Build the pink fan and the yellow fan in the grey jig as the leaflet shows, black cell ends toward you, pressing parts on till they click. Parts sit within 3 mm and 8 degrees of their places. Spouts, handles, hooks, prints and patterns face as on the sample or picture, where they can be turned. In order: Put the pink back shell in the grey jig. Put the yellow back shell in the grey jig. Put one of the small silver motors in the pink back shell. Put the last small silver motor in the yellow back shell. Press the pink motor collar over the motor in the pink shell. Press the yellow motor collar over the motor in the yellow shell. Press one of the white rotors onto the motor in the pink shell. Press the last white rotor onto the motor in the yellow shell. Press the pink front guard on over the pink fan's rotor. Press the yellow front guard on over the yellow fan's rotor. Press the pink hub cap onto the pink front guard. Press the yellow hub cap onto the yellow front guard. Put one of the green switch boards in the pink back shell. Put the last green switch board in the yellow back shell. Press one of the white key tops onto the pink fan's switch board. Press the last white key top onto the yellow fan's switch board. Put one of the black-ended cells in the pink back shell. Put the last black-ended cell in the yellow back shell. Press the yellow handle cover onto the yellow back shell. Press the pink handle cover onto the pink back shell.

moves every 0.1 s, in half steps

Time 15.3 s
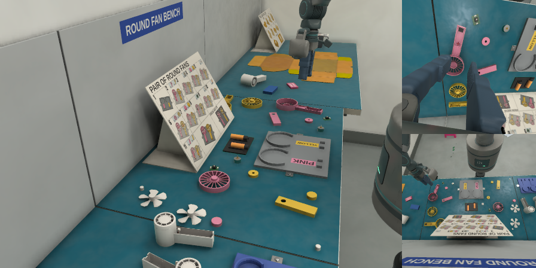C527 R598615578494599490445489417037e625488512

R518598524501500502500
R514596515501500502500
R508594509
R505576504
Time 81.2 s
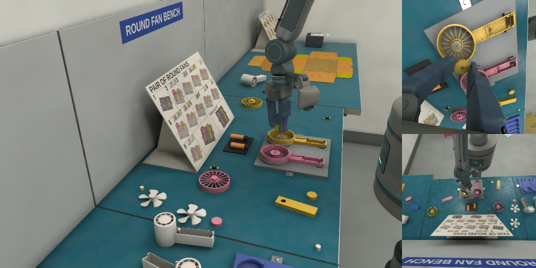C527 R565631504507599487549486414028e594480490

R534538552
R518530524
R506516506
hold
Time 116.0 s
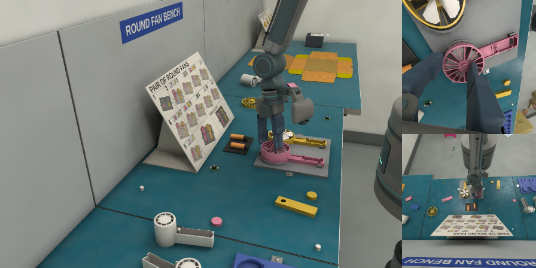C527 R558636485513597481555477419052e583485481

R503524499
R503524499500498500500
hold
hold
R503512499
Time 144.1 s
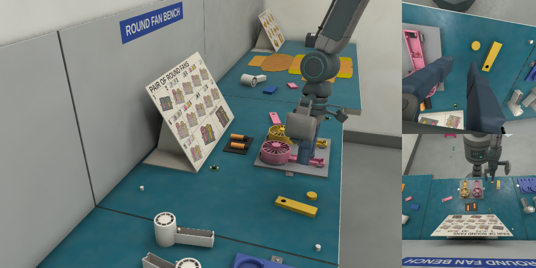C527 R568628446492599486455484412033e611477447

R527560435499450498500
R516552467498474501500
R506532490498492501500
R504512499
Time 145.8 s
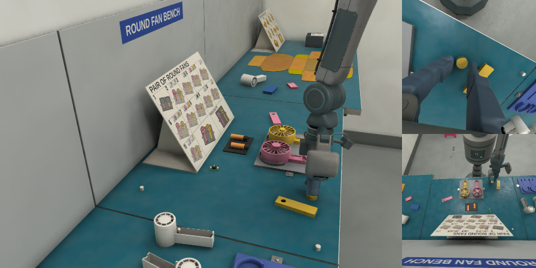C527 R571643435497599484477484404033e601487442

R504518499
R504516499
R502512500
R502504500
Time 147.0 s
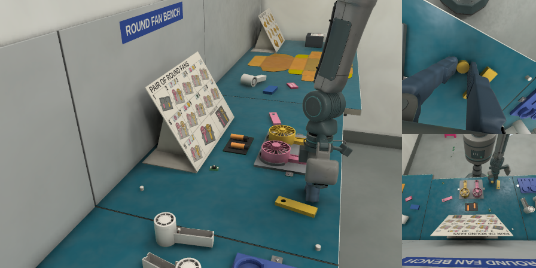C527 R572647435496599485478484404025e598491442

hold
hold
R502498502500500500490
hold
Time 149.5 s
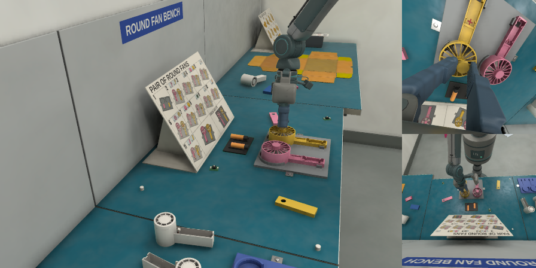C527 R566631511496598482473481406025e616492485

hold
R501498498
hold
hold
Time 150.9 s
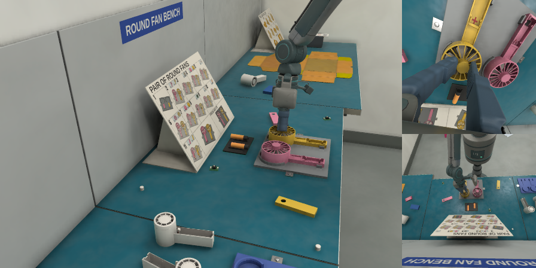C527 R566635512494598483473482405025e615494487

R501508498
R501508498
R501514498
R501518498
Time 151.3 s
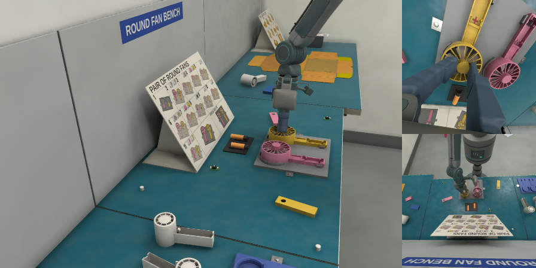C527 R566636512494598483473482405025e615495487

R501524498
R503526497
R503528497
hold
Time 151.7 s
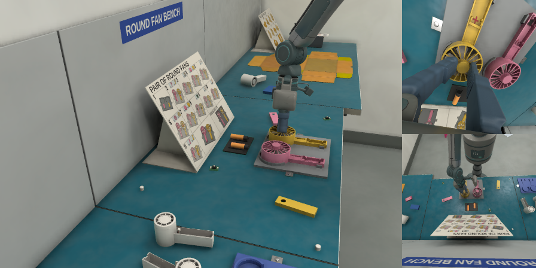C527 R566636512493598484473482405025e615496487

hold
R501512498
R501500498
R501498498
hold
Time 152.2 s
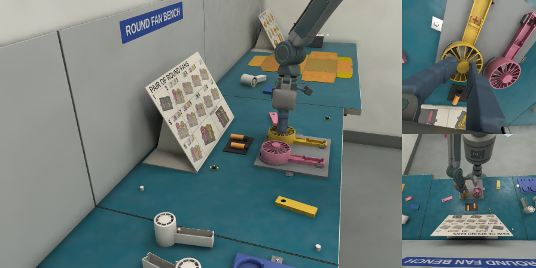C527 R566636512494598483473482405025e615495487

hold
R503498497500500500510
R501498498500500500505
hold
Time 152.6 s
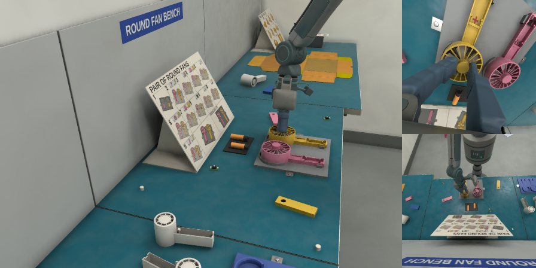C527 R566636512494598483473482405025e615495487

hold
hold
hold
R501494498
R501490498
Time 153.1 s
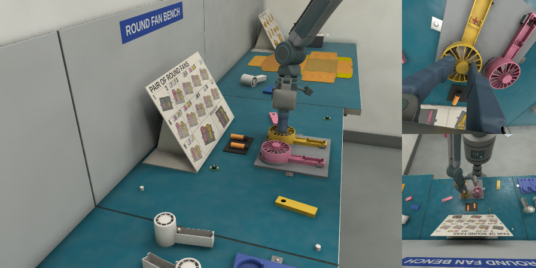C527 R566636512494598483473482405030e615495487

R495480495
R484470488500498500500
R463468473
R436474456500496500500
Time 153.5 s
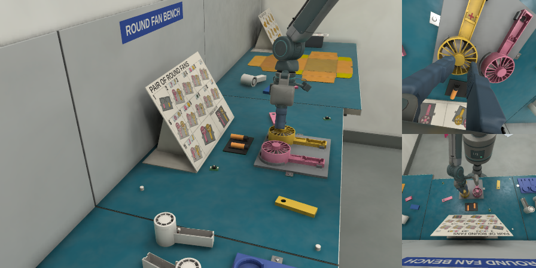C527 R562631509494598483474482405030e614493484

R414484445498496501490
R407492440498496499500
R410496440498496500500
R411498440498494500500
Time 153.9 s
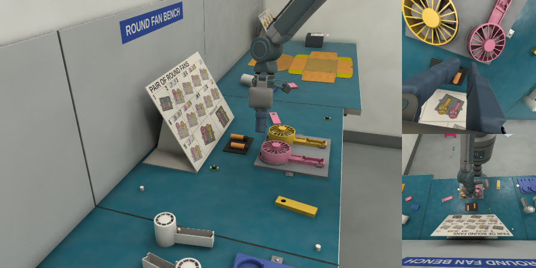C527 R543629497495598482476481405020e606497476

R410502442
R409506443500496502500
R409510442500496502500
R412516441498494502500
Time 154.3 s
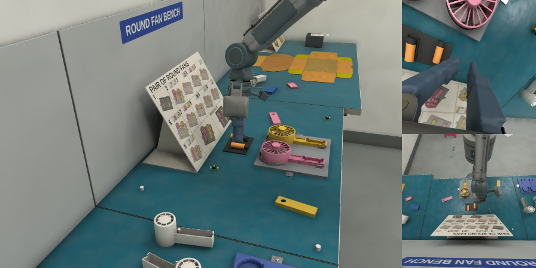C527 R524631485496598482480481404020e596508468

R418526448
R428536455498496502500
R449536467
R476528482
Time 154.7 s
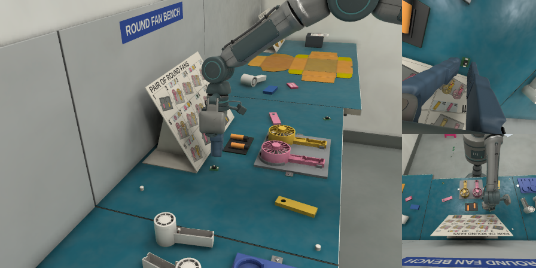C527 R509638475497598481483480404020e589524463

R495514497
hold
R502498502
hold
hold
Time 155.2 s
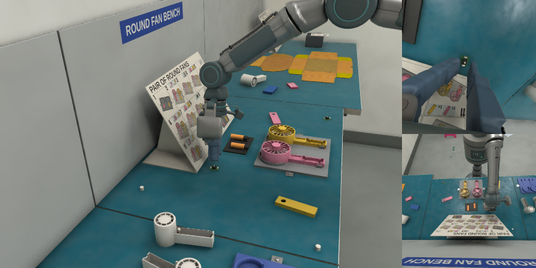C527 R508640475496598480483480404020e588526463

hold
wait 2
R504504497
R503516491
R502524489
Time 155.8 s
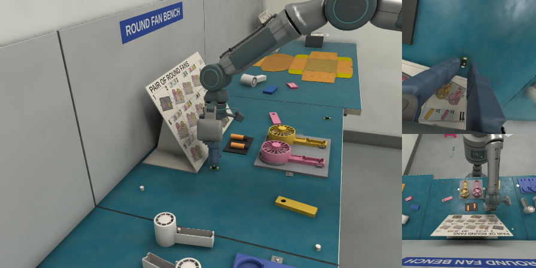C527 R508642474496598480483480404020e588527463

R503526491
R503522495
R504518497
R502512500500500500500
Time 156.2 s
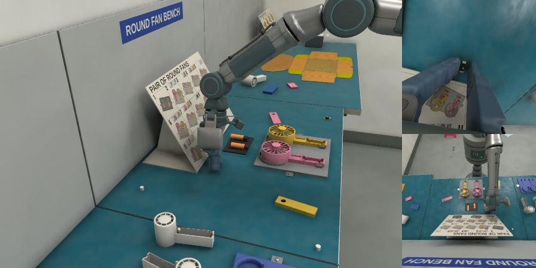C527 R508647473496598480482480404020e587531462

R502506500
R502502500
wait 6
R504500499
hold
hold
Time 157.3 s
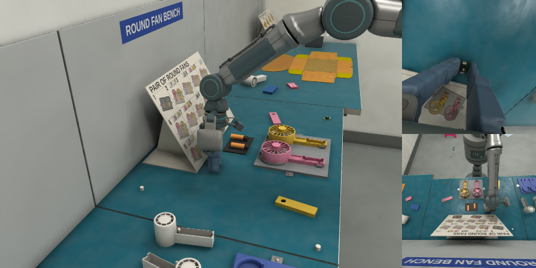C527 R508648473496598480482480404020e587532462

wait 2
R504502501496500501496
R504500501488500502500
R504500501488500502500
R502500502492500501500
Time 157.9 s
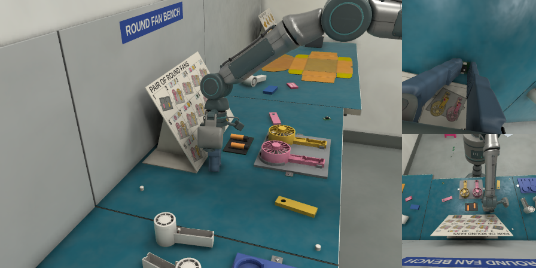C527 R508648473496597475483474405015e587534464

hold
R502500500
R502500500500500500494
hold
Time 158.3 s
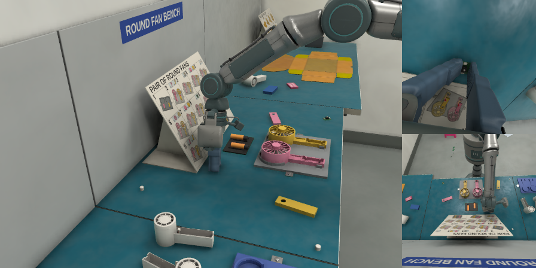C527 R508648473496596474482473405015e587534465

hold
hold
hold
hold
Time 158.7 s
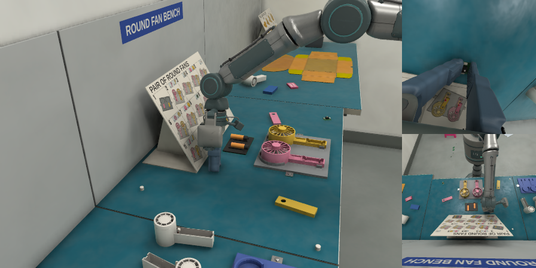C527 R508648473496596473482473405014e587535465

R504498499500500502505
R504496499
R504490499
R502484500
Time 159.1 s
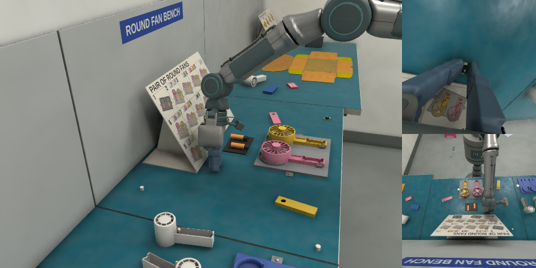C527 R508648473495596474483473405014e588533465

R502482500
hold
hold
hold
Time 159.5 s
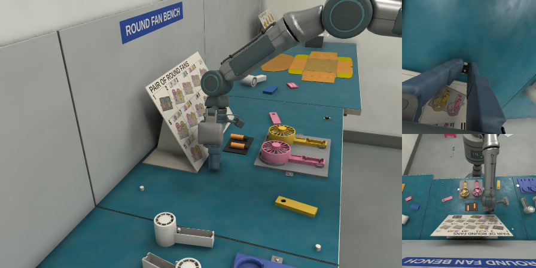C527 R508646473495596474483473405014e588532465

R504488499
R504476501
R514454501
R533430502500502500500
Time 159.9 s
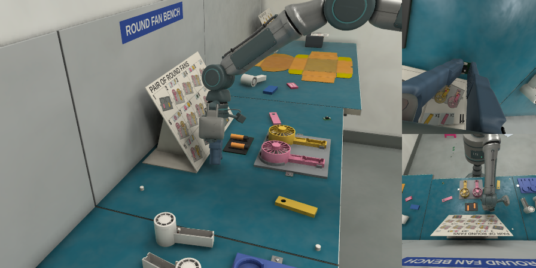C527 R509640473495596474483473405014e589527465

R554418505500504500500
R574424507500506498500
R591442507498506498500
R600456508498508498500
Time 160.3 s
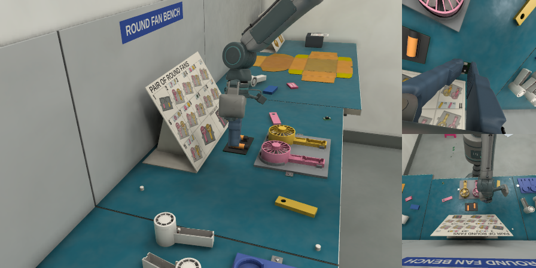C527 R525626475493596474479473406014e597504465

R604470508498508498500
R607480510500508498500
R608490510500508498500
R608498508499510498500
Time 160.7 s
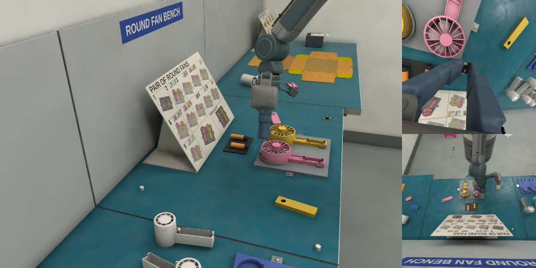C527 R547623477491596474472472408014e607488467

R606512507498510499500
R603526508497508499500
R589542509499506498500
R570558506499506498500
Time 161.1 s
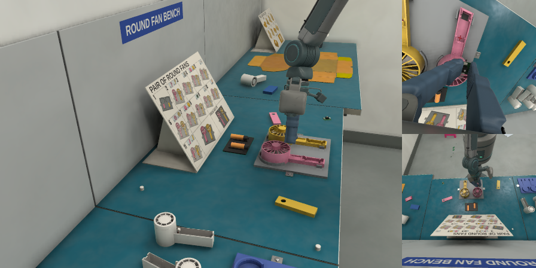C527 R567630478490596473467471410014e614484472

R543560502
R519550499
R506534498
R502522499
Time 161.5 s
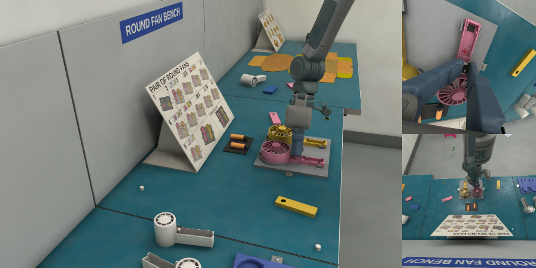C527 R570640479491596473466471411014e611490476

R500510500
hold
R501500497
hold
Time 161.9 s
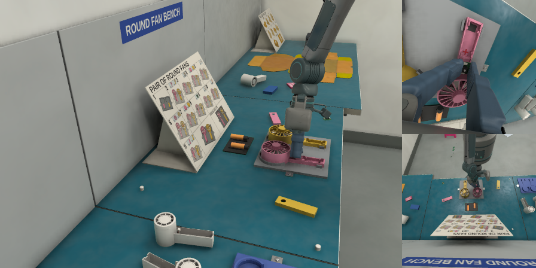C527 R570641479490596473466471411014e610491476

hold
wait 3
R502500499501500497500
R506504500503500497500
R506508500503498497500
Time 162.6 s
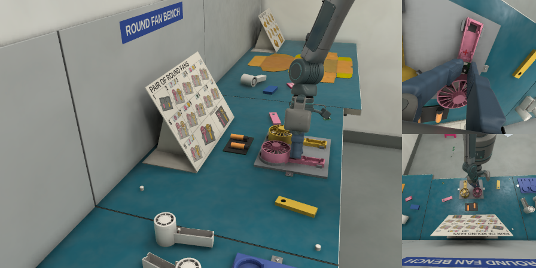C527 R571642479492596474466472410014e610492476

R504508499
R502506499502500499500
hold
hold
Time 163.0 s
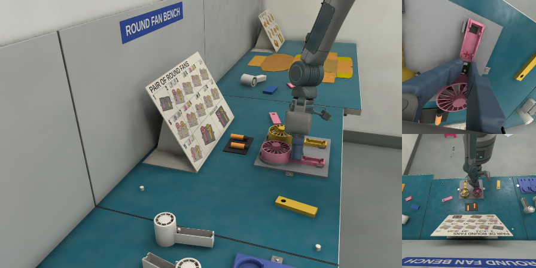C527 R571643479492596475466474410014e609493476

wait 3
R502500499500500500510
R502500499500500500505
hold
hold
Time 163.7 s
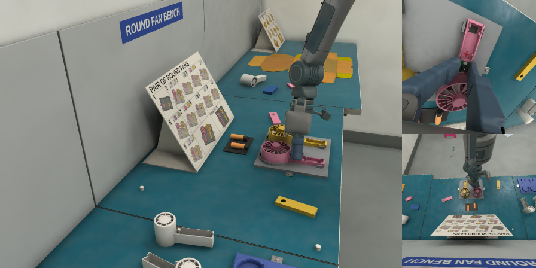C527 R571643479492596474466473410019e609493476

R502498499
R502492499
R502480499
R504464499
